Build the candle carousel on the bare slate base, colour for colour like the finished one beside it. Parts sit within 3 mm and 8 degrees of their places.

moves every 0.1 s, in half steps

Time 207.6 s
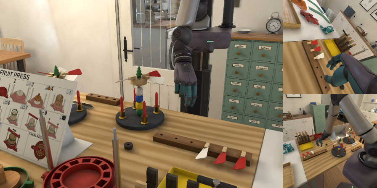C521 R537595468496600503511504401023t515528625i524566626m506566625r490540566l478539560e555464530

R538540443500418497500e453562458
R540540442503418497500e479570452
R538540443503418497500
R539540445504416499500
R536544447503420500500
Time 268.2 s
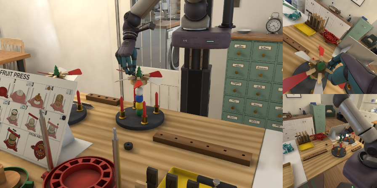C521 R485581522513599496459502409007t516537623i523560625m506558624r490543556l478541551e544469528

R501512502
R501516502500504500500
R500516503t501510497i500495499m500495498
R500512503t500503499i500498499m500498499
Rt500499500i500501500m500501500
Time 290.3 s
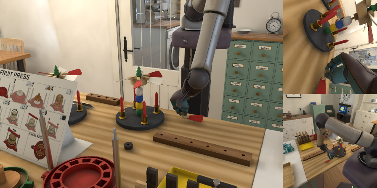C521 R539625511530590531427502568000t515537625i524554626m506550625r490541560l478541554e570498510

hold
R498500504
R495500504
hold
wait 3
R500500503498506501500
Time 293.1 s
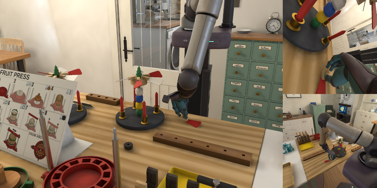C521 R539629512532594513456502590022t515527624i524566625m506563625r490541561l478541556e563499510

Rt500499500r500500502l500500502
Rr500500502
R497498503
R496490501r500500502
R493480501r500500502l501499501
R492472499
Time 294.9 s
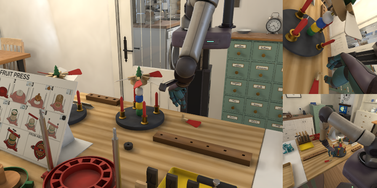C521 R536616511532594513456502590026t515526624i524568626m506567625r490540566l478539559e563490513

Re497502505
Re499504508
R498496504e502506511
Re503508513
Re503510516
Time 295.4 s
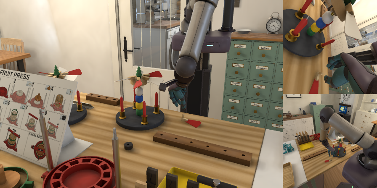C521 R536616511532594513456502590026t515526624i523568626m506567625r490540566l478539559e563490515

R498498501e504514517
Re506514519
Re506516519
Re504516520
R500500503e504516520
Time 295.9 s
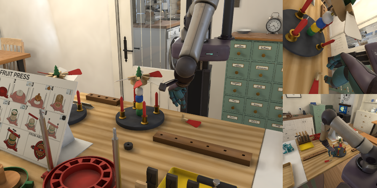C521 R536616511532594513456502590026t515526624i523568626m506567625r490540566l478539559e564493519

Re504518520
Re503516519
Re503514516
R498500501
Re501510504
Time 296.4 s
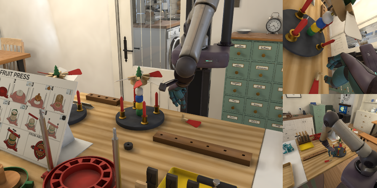C521 R536616511532594513456502590026t515526624i523568626m506567625r490540566l478539559e565495523

hold
hold
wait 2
R501494504498500504500t500502500i500498500m500499500
R504490505495498510500t501505499i500496499m500497499r500500498l501500499
R507488508490494519500t500503499i500498499m500498499r499500500l501500500
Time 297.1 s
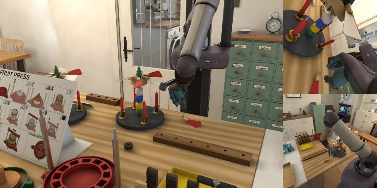C521 R536616511530595512456502590023t515528624i523566626m506566625r490540566l478539559e567495524

R512490511485490529500t500501500i500499500m500499500r500500501
R513494512482488534500r500500501l500500501
R516496513480488538500t500499501
R515498514479488540500
R516500513477488541500
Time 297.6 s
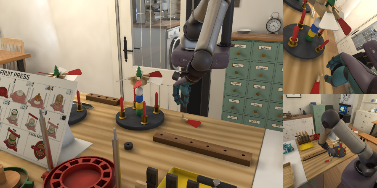C521 R538615513506600502449502586022t515528625i524565626m506565625r490540566l479539560e581490530

R515504514477486541500
R515504514476486539500
R516506515476488539500e611526536
R516506515475488538500e623540542
R515508514473488536500e637558548
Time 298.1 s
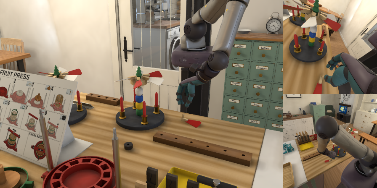C521 R540616515478596484441500580022t515528625i524565626m506565625r490540566l479539560e603493538

R515508514473488536500e642572557
R515508514473488536500e641588568
R513508515472488535500e637602579
R512510514470488536500e632616592
R512512514469488535500e621630604
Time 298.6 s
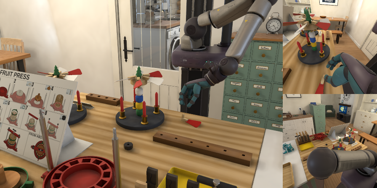C521 R543617517457582462434500575022t515528625i524565626m506565625r490540566l479539560e632511552

R512514514469488535500e609648620
R510516515471488530500e592662634
R508516512475490527500e566648622
R505516509480492520500e539624601
R503516503486494512500e519586565
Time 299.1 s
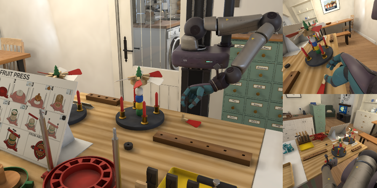C521 R545620518445562444428499570022t515528625i524565626m506565625r490540566l479539560e649542577

R500516503
R500512503e503532521
R500506503500500500500e502514511
Re501508507
hold
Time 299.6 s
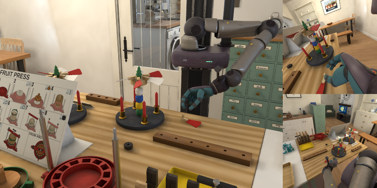C521 R545622518444559441427499568022t515528625i524565626m506565625r490540566l479539560e650550582

hold
hold
R495502497503500497500
R492502494508500493500e496490477
R489506491511502491500e496480461
R488506489511502488500e492478457
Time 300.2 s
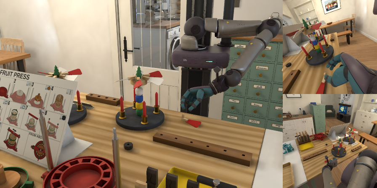C521 R544623518446562443427499569022t515528625i524565626m506565625r490540566l479539560e650548579

R487514488509502489500e493494461
R484518487
R484526487503500497500e496534483
R484526487e493538482
R487524488e494530484
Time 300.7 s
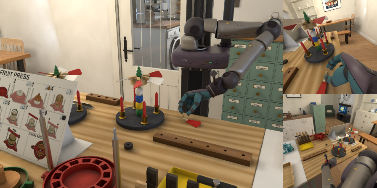C521 R541627515448567447428499569022t515528625i524565626m506565625r490540566l479539560e648551572

R489520491e494520484
R493512495e496514493
hold
hold
hold
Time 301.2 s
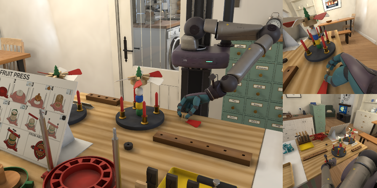C521 R540629513448567447428499569021t516529625i524565626m506565625r490540566l479539560e648554571

hold
Rt499506500i500494500m500495500
hold
Rt499506500i500494500m500495500
Rt499506500i500494500m500495500
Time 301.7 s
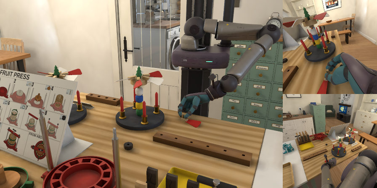C521 R540630513448567447428499569010t516534625i524559626m506560625r490540566l479539560e648553571

Rt499505500i500494500m500495500
Rt499506500i500497500m500495500
Ri500500499m500495500
Ri500498499m500499500
Rt499508497i499493498m500498498r500500499l500500499
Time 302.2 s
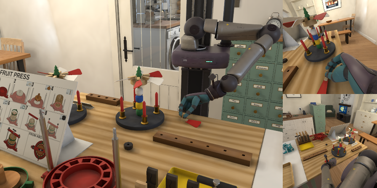C521 R540629514448567447428499569004t516537626i524557626m507556626r490540566l479539560e648553571

Rt500512496i498491498m499496497r500500497l501500497
R497500500t500510496i498492498
Rt500508497i499494498m500498499r500500497
Rt500509497i499494498m500498499r500500497l500500497
Rt501508498m500498500
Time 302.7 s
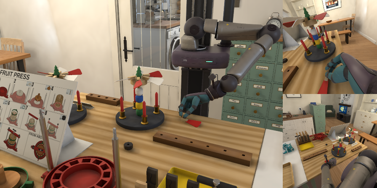C521 R540629513448567447428499569002t515538625i525556626m506555625r490540562l479539556e648553570

Rr500500497
Rr500501498l500501498
R498498501t501510497i498494498m500498499
R498492501i498493498r500501498
R498482501l500501499
R498474501502498499500t501508498i499494498r499501499
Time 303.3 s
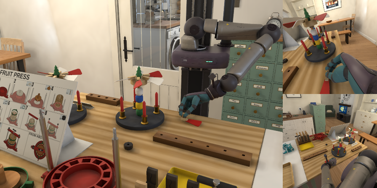C521 R540628513448567447428499569002t515539625i524555626m506556625r490541558l479540553e648553571

R497472500503498495500
R495476497509492489500t502508498
R492480494517488483500t503508497
R491484492524482476500
R489488491528480471500
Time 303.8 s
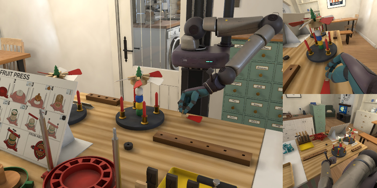C521 R540624513458575450424500564002t515539625i525555626m506556625r490542558l478541553e645539564

R489490491531478468500
R488492489532478470500
R488492489533478471500
R490494488533478471500
R490496488535478473500
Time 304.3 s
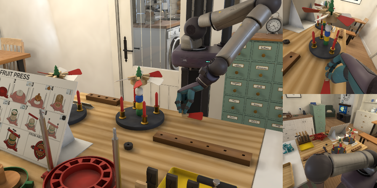C521 R539623511483592466415504552002t515538625i525555626m506556625r490542558l478541553e629515546

R490496488535478473500
R490498488536480474500
R491498487537480476500
R491498487537480476500
R491498487537480479500
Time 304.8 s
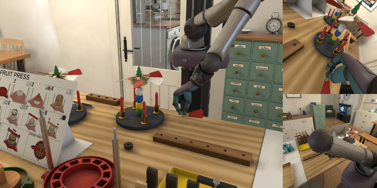C521 R538623508504599491409508540002t515538625i525555626m506556625r490542558l478541553e610503535

R490500488537482479500
R492502488538482480500
R492504488541482480500
R494504487541482480500
R491504487541482483500t504508498i498493498
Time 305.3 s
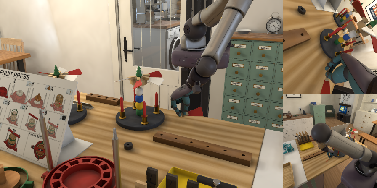C521 R537624507518596521405511530002t515538625i525555626m506556625r490542558l478541553e598502527

R494506487539482484500
R494508487541482486500
R495510488539484487500
R495512491533488490500
R496512493526490493500
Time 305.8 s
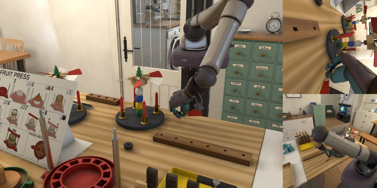C521 R536625505523584550403513522002t516538625i525555627m506555625r490542558l478541553e591510520

R497514497516494497500
R499514498509496498500
R498510501
hold
hold
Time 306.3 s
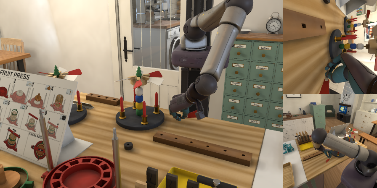C521 R536627504522579557403513520002t516538625i525555627m506555625r490542558l478541553e589515517

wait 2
R500500503501502502500
R500502503502504506500
R500504503508506512500
R501506504509508516500
R501508504510508515500
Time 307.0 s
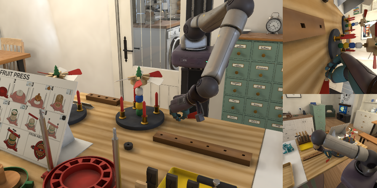C521 R536628504520578559403507523002t516538625i525555627m506555625r490542558l478541553e591518516

R501506504508506512500
R500508503507504508500t502508498m500499500
R500508503
R500510503
R498510501
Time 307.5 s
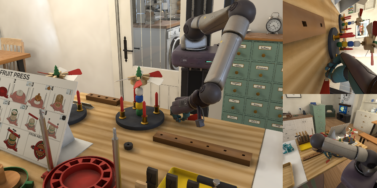C521 R536630505517577562404500526002t516538625i525555627m506555625r490542558l478541553e592523515

R498508501
Rt502506498i498495498
Rt501502500i499498500m500499500
Rt500499500i500501500m500501500
Rt500497500i500503500m500504500
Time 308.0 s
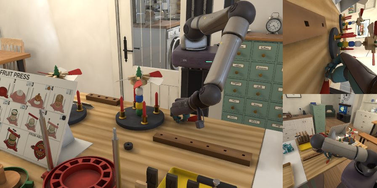C521 R536631504517577562404500526003t515537626i524555627m506555625r490542558l478541553e592524515

Rt500496500i500506500m500506500
Rt500487499i501516500m500513500r500499503l500499502
Rt500490499i500516499m500509500r501498503l500499504
Rt500493499i500512498r500499506l500499503
Rt500499500i499505498
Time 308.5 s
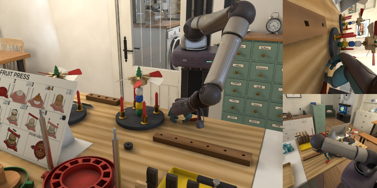C521 R536631505517577562404500526028t515526624i524572626m506567625r490540562l478540556e592524515

Ri499497500l501500502
Ri500495501r500500502
R499490498r500500502
R496482493l500500502
R495474488
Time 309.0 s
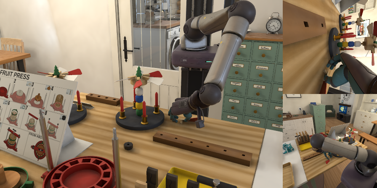C521 R536630504517577562403500526026t515526625i524568626m506567625r490540566l479540558e592523515

R494470487
R493462482
R492454478
R493458480
R494468487
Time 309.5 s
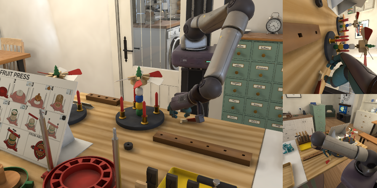C521 R535622500517577561404500526026t515526625i524567626m506567625r490540566l478540559e591520516

R496482493
hold
hold
hold
hold
R503494503497494500500t500503500i500498500m500499500
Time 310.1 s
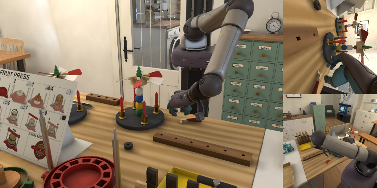C521 R534620499517577562404500526026t515526625i524567626m506567625r490540566l478540559e590519516

R505488503495488497500t500507498i499496499m500497499r500500498l501500499
R514484504488474492500t500502500i500498500m500499500r501500500l501499500
R521486506484462487500t500505498i499497499m500497499r500500499l501500500
R526488506481450484500t500500501i500498500m500497500r500500501l500500501
R528492505481444482500t500502500m500499500
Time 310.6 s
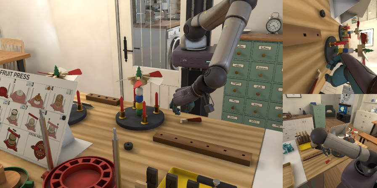C521 R537618499510581558401508507017t515532624i523563625m506564625r490540566l479539559e595510522

R528494505483442478500t500505499i500497500m500498500r500501498l500500498
R528496505486440475500t500501500i500499500m500500501r500501500l500499500
R528496505488440474500t500504499i500498500m500497500r500500499l500500499
R530498504491440474500t500497501i500501500m500499500r500499501l500500502
R528498505494440471500
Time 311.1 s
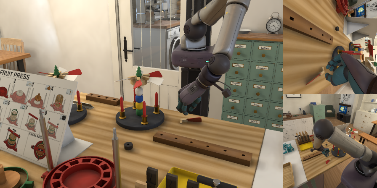C521 R543617499501586552410524463012t515535624i523561625m506562625r490540565l478539559e596496531

R527498503496438471500r500500501
R525500502501438470500
R528502502504438470500
R528502502506438471500
R528504502509436471500
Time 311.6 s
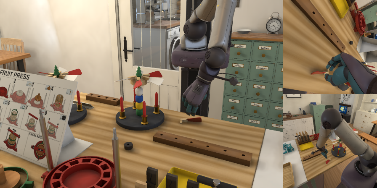C521 R549618499496585552442541429015t515532624i523562625m506562625r490540566l478539560e585486535

R525504502512436474500
R525508502514440477500
R523510502513450481500
R517512501511462485500
R510512502508476491500
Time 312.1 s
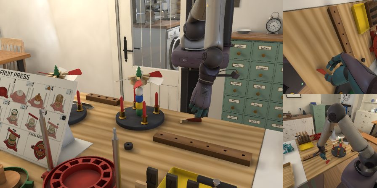C521 R554620499487581557482554418015t515532624i523562625m506562625r490540566l478539560e570484534

R504512502505486496500
R500510503
hold
hold
R500498503
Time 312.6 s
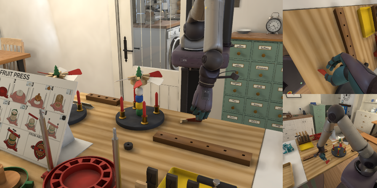C521 R554621500484580557488556418015t515532624i523562625m506562625r490540566l478539560e568485533

R500498503
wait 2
R498506504502502496500
R498514510505502493500
R496522514506504495500
R494528518505502496500
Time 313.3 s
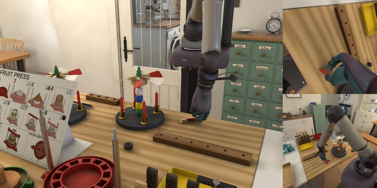C521 R554624501487579560488558420015t515532624i523562625m506562625r490540566l478539560e566486531

R496530520
R496530520
R496526517
R498520513
R498512507
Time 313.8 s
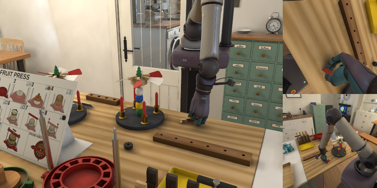C521 R554630504488579560489559420015t515532624i523562625m506562625r490540566l478539560e566490528

hold
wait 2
Rt500505500i500496500m500496500
hold
Rt500505500i500496500m500496500
Rt500505500i500496500m500496500
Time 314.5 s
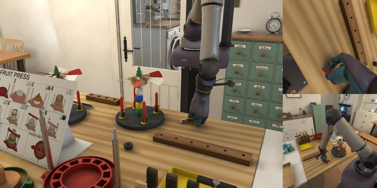C521 R554630504488579560488559420007t515536624i523559625m506558625r490540566l478539560e566490527

Rt500504500i500496500m500496500
Rt500504500i500496500m500496500
Rt500505500i500495500m500495500
Rt499500500i500495500
Rt500505498i500499499m500499499l501500499
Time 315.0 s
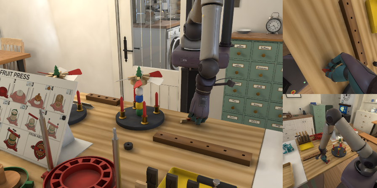C521 R554630504488579560488559420000t515539625i524554626m506553626r490540566l478539560e566490528

Rt501511496i499498498m500497498r500500498l501500498
Rt502517494i499496498m499496497r500500497l501500497
Ri498494498m499494497
Rt501514495r500500497l501500497
Ri498492497m500493497r500500497
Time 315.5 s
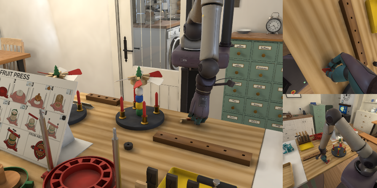C521 R554630504488579560488559420000t515542624i523554626m506554625r490540563l479539557e566490528

Rl500500498
Rr500500497l500500498
hold
Rr500501497l500501498
R500496503
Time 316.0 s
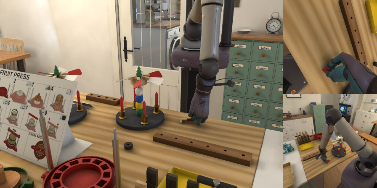C521 R554630504488579560488559420000t515542624i523554625m506554625r490540559l479540554e566490528

R500490503
R498480504m499493496r499501498l500501498
R497472503
R498464501499502498500
R496460498495506491500r500502499l500501499
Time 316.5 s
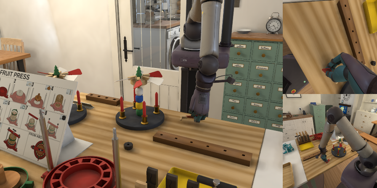C521 R553626504488579560488559420000t515542624i523554625m506553625r490541556l478541551e565487530

R496458498491510484500
R493460495486514475500
R492464494482518470500
R492470494480520467500
R492476494478522466500
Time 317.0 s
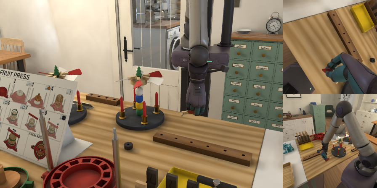C521 R553619502508585552489553416000t515542624i523554625m506553625r490543556l478542551e550481538

R492480494477524467500
R490484495475524468500
R490486495477526470500
R492488497475526471500
R493488495475526471500
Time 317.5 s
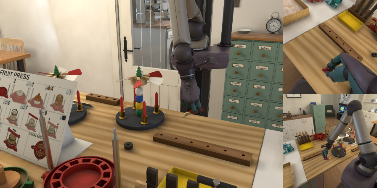C521 R553616500535587534485541410000t515541624i523554625m506553625r490543556l478542551e527482549

R495490497472528471500
R495492497472528471500
R495492497471530472500
R495494497472530474500
R495494497471530475500
